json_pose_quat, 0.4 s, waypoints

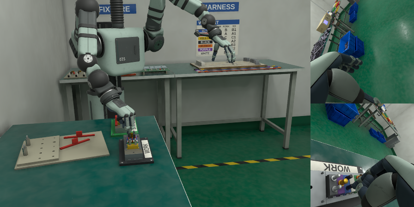R 574 -331 68, 10 2 -99, 98 20 10, 0, tips 18 37 67, 15 35 102, 5 37 63, -8 34 56. L 480 291 235, 0 0 -100, -100 0 0, 81, tips 13 10 103, 18 -89 104, 3 -89 105, -11 -90 102. Base. Camera 1299 -836 416, -73 63 -27, 66 75 -3
{"right": {"position": [0.574, -0.331, 0.068], "rotation": [0.031, 0.633, 0.773, 0.041], "gripper": 0.000, "thumb": [0.018, 0.037, 0.067], "index": [0.015, 0.035, 0.102], "middle": [0.005, 0.037, 0.063], "ring": [-0.008, 0.034, 0.056]}, "left": {"position": [0.480, 0.291, 0.235], "rotation": [0.001, 0.707, -0.707, 0.000], "gripper": 0.081, "thumb": [0.013, 0.010, 0.103], "index": [0.018, -0.089, 0.104], "middle": [0.003, -0.089, 0.105], "ring": [-0.011, -0.090, 0.102]}, "base": [0.000, 0.000, 0.000]}

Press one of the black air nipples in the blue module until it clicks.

{"right": {"position": [0.569, -0.332, 0.050], "rotation": [0.024, 0.633, 0.773, 0.033], "thumb": [0.019, 0.038, 0.068], "index": [0.013, 0.045, 0.106]}, "left": {"position": [0.481, 0.290, 0.235], "rotation": [0.000, 0.707, -0.707, 0.000]}}
